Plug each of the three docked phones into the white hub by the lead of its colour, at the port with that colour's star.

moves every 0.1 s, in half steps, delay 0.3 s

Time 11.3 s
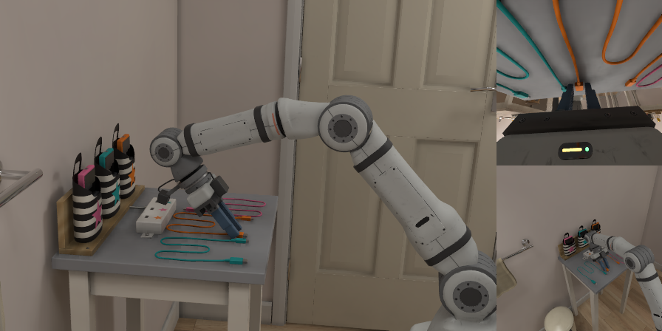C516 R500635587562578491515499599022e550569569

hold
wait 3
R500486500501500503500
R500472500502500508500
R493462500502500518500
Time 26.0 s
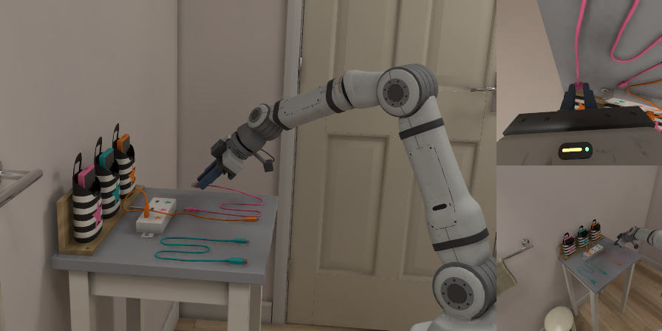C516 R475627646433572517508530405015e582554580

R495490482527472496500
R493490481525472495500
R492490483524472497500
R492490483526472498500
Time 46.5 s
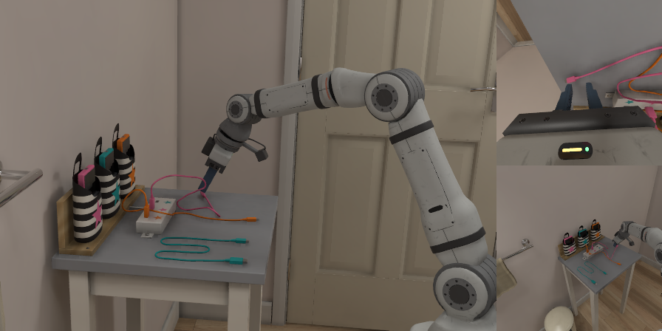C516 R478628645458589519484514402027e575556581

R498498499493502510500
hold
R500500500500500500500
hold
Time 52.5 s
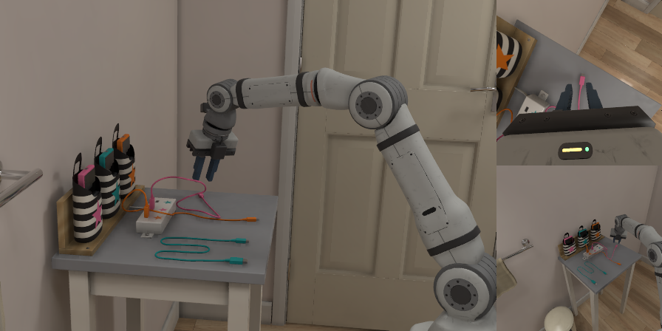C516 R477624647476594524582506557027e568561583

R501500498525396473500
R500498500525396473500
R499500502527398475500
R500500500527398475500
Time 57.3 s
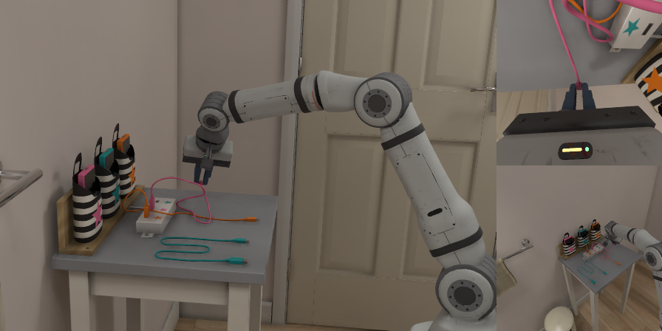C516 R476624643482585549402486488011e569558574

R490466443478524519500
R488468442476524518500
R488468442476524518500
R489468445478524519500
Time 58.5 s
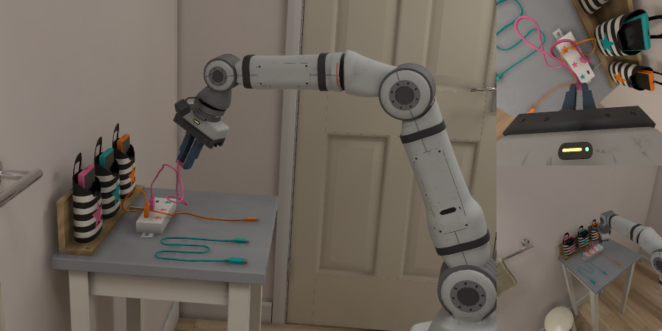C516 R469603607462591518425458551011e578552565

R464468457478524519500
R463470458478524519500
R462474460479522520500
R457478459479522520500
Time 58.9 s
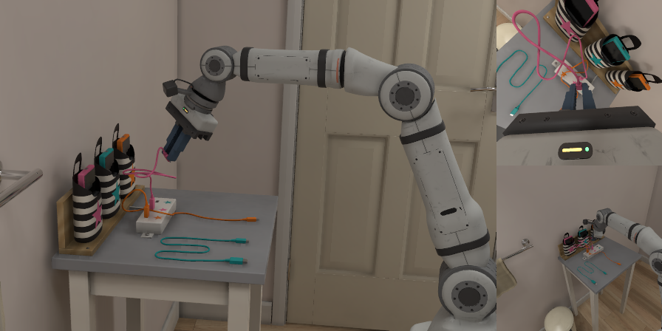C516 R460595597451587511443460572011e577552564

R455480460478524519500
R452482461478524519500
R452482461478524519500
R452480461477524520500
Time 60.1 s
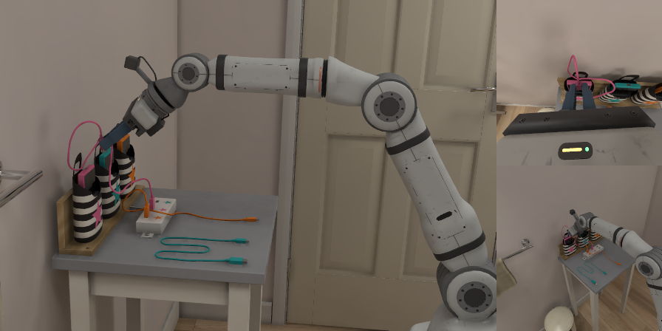C516 R430584575423564506502492600011e567556559

R492512502
R500506500
hold
hold
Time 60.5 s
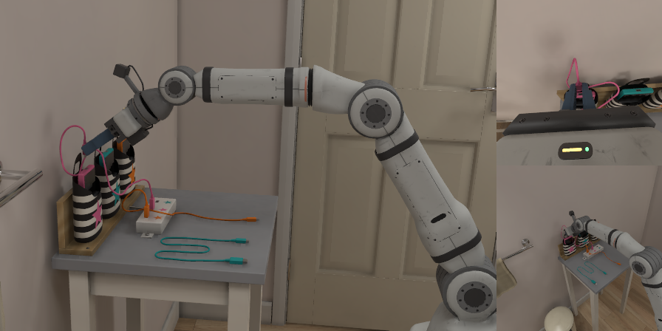C516 R423588576420559508510500600011e562559559

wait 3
R502506501500502500500
R502514501499502497500
R503518499
R500520500
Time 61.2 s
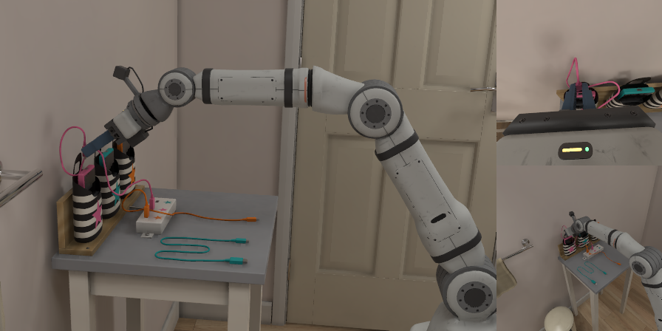C516 R423588576420559508510500600011e562559559

R500516500498500499500
R500514500
R502514501
R503518499
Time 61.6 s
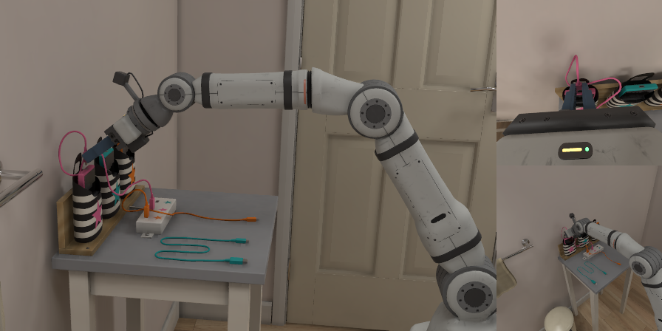C516 R423592576420560508511500599011e562559559

R500526500
R500534500
R498532499
R500528500
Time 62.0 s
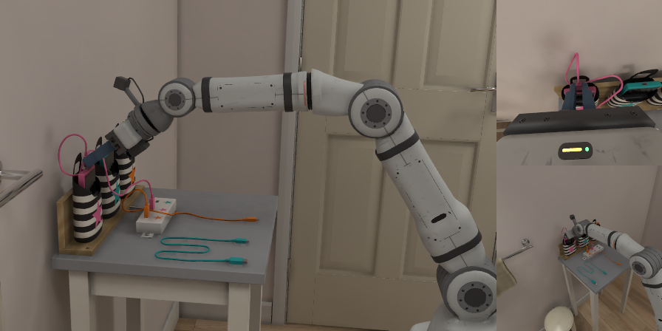C516 R423594576420560508511501599011e562559559

hold
hold
R497514501
R497502501498500492513
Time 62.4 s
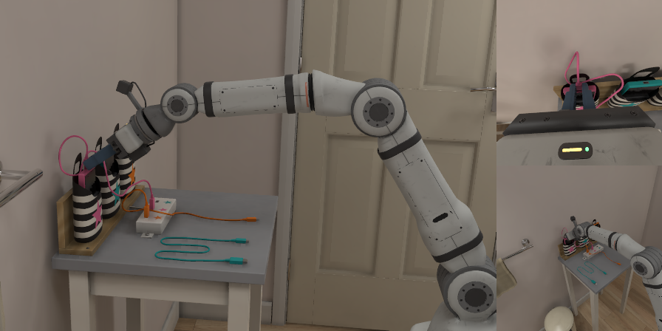C516 R423595576419558509511500599011e562559559

R497500501
hold
hold
hold
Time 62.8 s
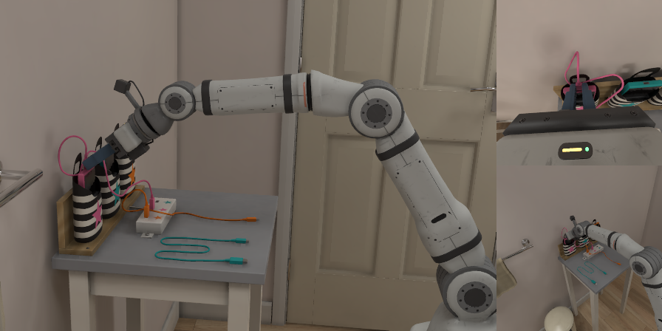C516 R423595576420560508511500599011e562559559

hold
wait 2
R513488499499500497500
R527478496500500493500
R547468495499500483500
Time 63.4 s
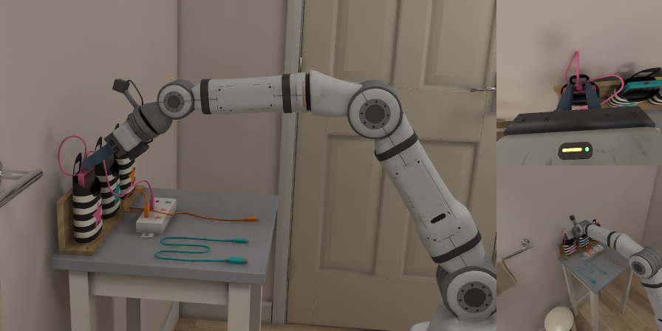C516 R423595576421561508511501599024e561560559

R558470493498500474500
R562478493497500469500
R562488493498498467503
R559502491497498464500
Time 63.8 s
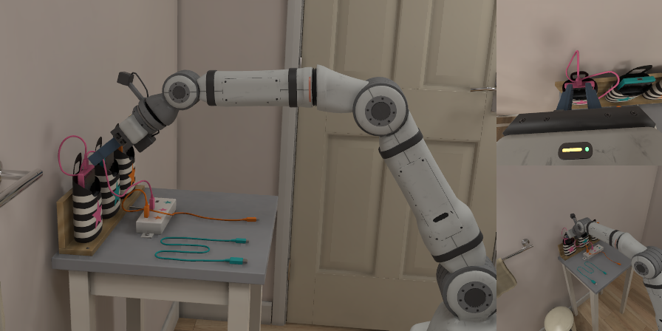C516 R428591576425565508511500599024e564558559

R559512487497498462506
R557522483497500462500
R557530480497500462500
R557532480497498462500
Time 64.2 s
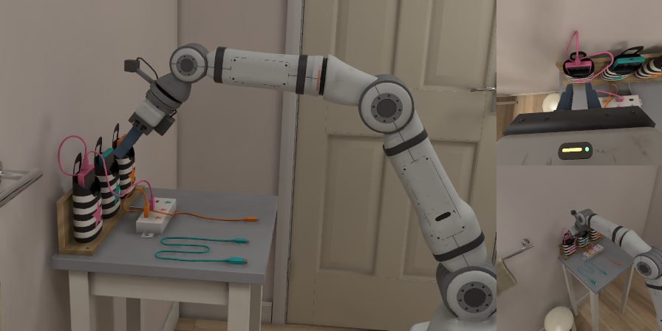C516 R441588574442581506510500600024e566557558

R554532481497498462500
R554532481497498462500
R557534480498498460500
R557534480498500460500
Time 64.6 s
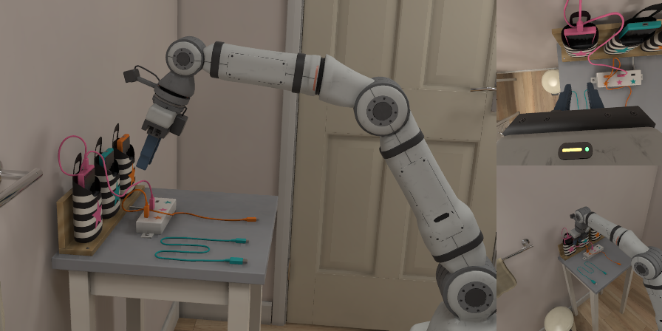C516 R454594570466594504509499600030e564558558

R555532479497500462500
R554530481497498464500
R556530482498498463500
R557530480497500462500
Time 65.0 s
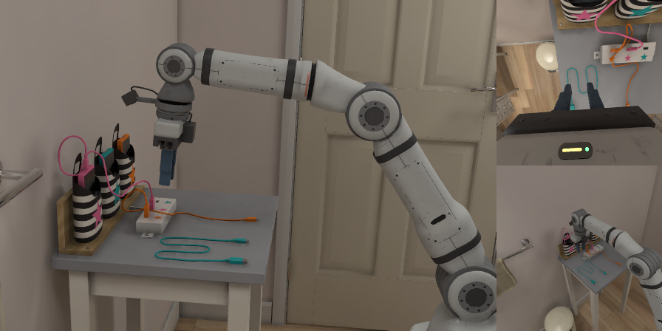C516 R465601566493600502508499600030e560560557

R557532480495500461500
R559532480497498462500
R561534478498498463500
R564538476497498464500
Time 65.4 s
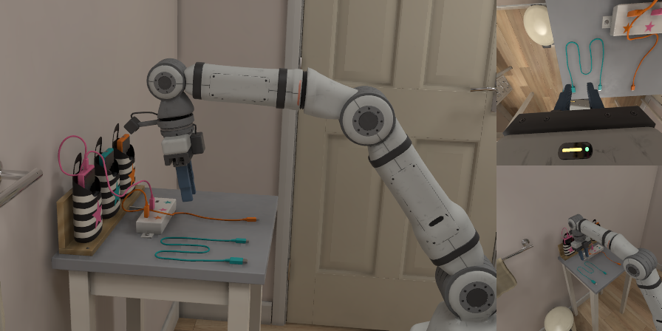C516 R476606562517599500507499600030e557562556

R569542476496500466500
R559548480497500472500
R542552485498500474500
R520546492498500482500
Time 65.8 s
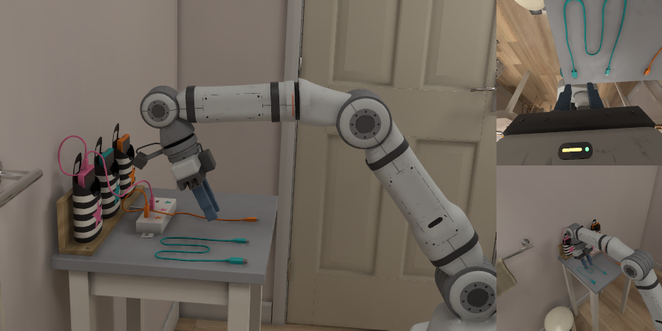C516 R490615557546589498505499600030e556563554

R506532499499500490500
R502514501501500496500
R500506500
hold
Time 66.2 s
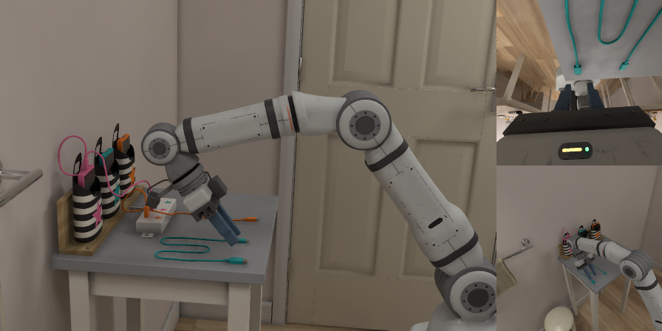C516 R499625554561579497505500600030e555564553

R500500500
hold
hold
R500510500
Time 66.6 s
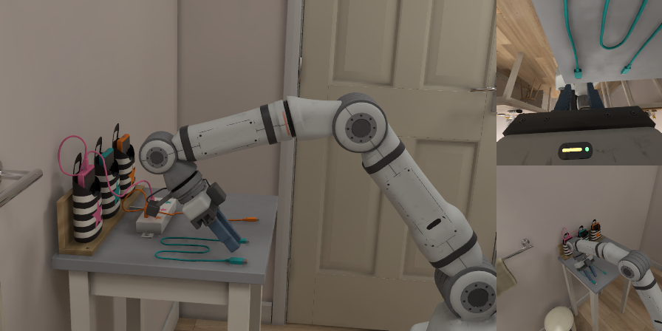C516 R499628554563578497505500600030e553565553

R500522500501502498500
R500530500
R501530498
R503524499
R500516500
hold
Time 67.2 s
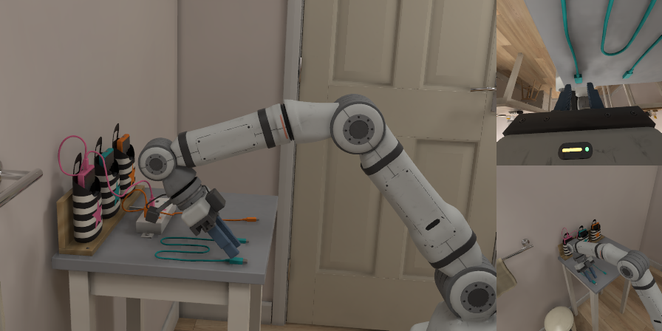C516 R499631554563577497506499600030e552566554

R500502500
R500500500500500500470
hold
hold
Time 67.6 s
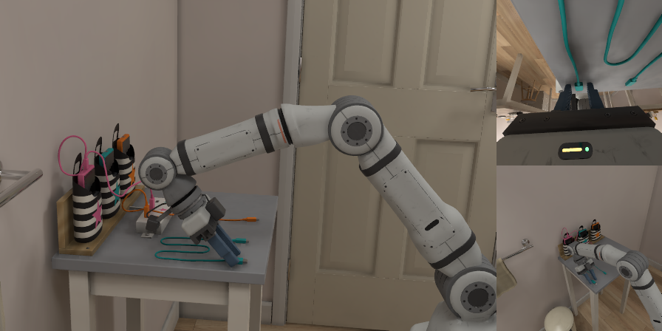C516 R499635554564577497506499600030e551566554

hold
hold
hold
hold
hold
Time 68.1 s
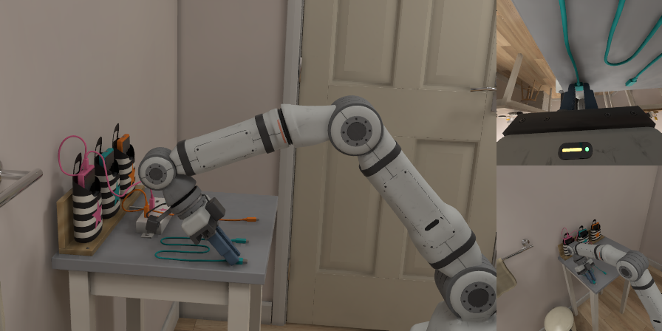C516 R499635554564577497506499600016e551566554

R500490507501500503500
R498478518501500506500
R493466539500500514500
R489462560502500523500
R487464570503500531500
R485470572504500534500
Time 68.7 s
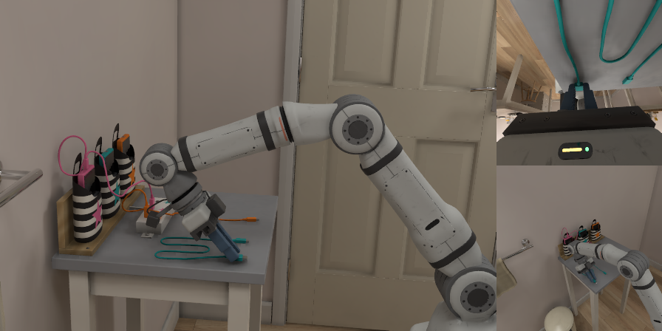C516 R499634555563578497506499600015e553565554

R485478569503500536500
R485482569503500536500
R485486569503500538500
R484486571503502538500
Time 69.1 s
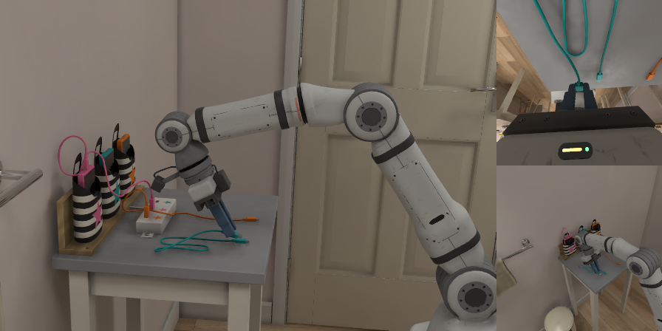C516 R496626569545589498507499600015e561560559

R484484571503502538500
R484484571505500539500
R484486571505500539500
R483486568503500538500
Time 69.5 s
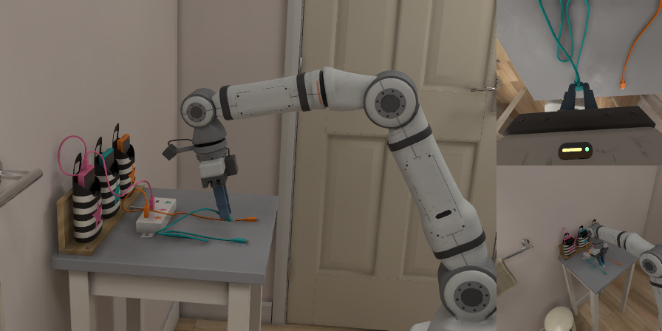C516 R493623584519598499507499600015e571555563

R477486564503500538500
R469486557503502538500
R456488545503502538500
R443488534503500538500
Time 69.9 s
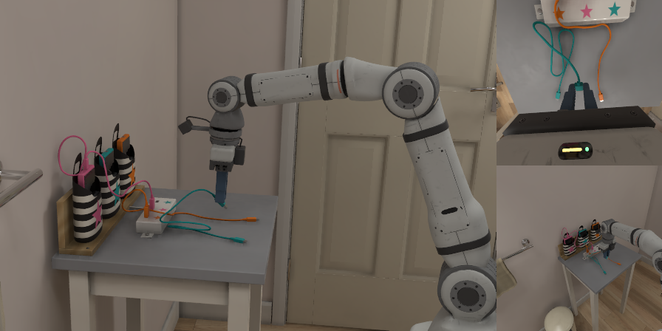C516 R489620599491600502508499600015e580551565

R438490531503500538500
R438492531503502538500
R437494533503502538500
R437496530503500538500
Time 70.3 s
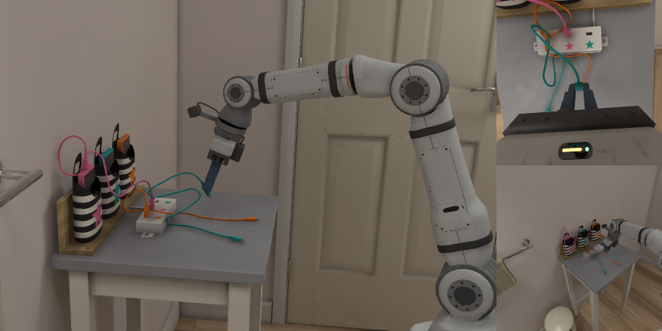C516 R482617609467594504509499600015e584550567

R433500525503500538500
R431504521503500536500
R440512515503500528500
R451520508501500520500
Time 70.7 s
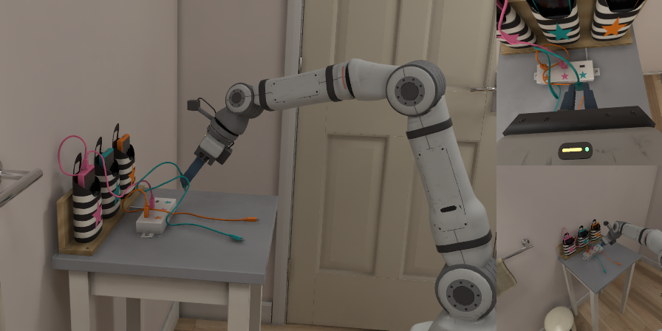C516 R467615616440580506510499600015e582551569

R473518501
R490514501499500504500
hold
R500504500
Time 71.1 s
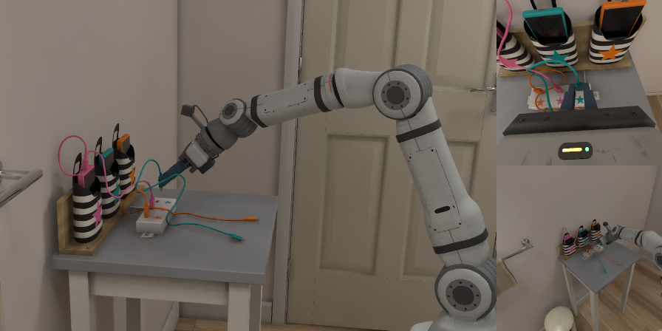C516 R454617620425566508510500600015e577554573

hold
hold
hold
hold
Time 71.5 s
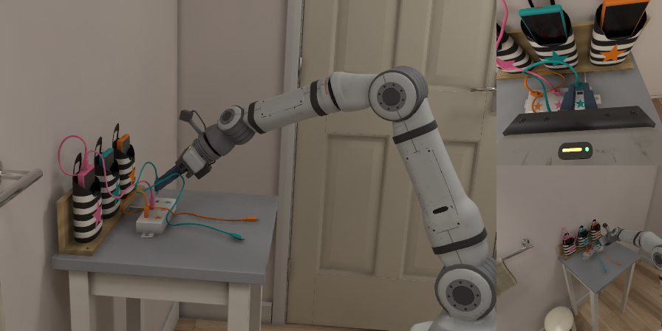C516 R453619620424564507510500600015e576554573

hold
hold
hold
hold
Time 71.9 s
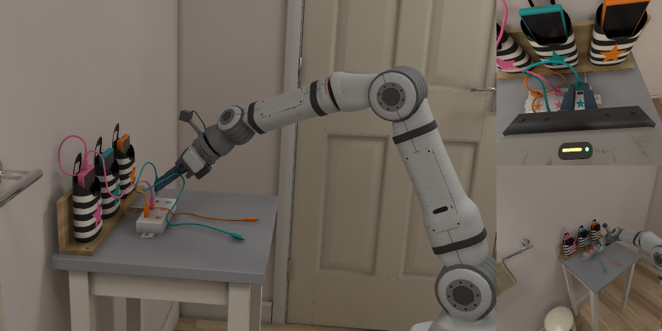C516 R453620620424564507510500600015e575554573

hold
hold
hold
hold
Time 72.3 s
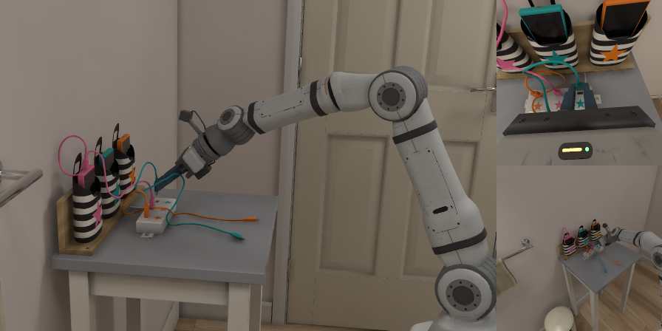C516 R453620620424564507510500600015e575554573

hold
hold
hold
hold
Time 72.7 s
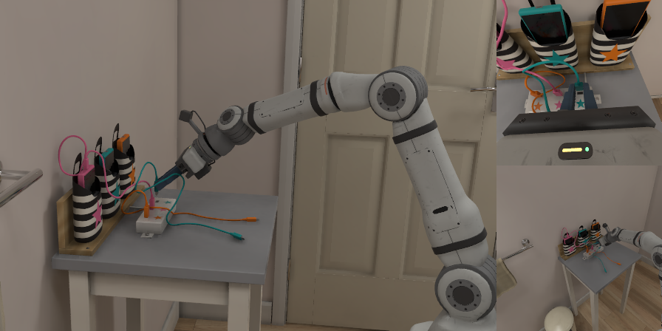C516 R453619620424564507510500600015e575554573

hold
hold
R501504498500502500500
R503510499
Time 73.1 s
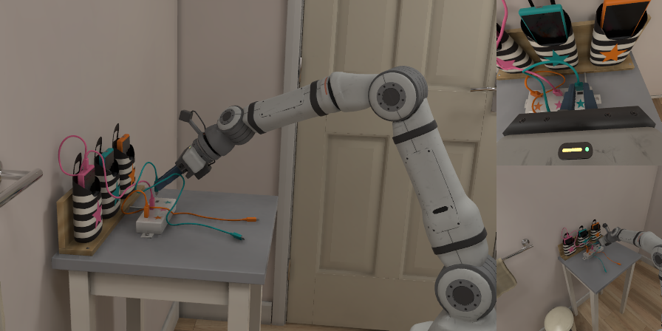C516 R453619620424564507510500600015e575554573

R501514498
R500516500
R500514500500502500500
R502514501
